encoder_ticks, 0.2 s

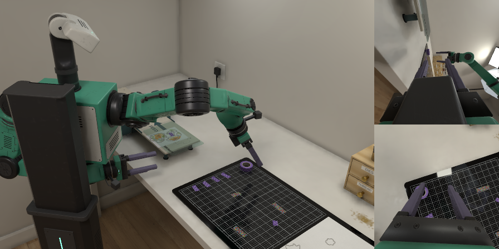R joints 48 136 -78 113 -99 44 63, 227 -582 85, 18 -47 -86, -93 -36 0, 60. L joints -4 23 -91 130 112 34 -31, 146 -223 86, 51 -86 0, 0 0 100, 44. Torso joints 700. Camera -912 -535 841, 86 15 -49, 17 -98 0
2597,3594,1158,3334,921,2544,2762,60,2001,2309,1016,3522,3319,2438,1700,44,700

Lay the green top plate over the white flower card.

done
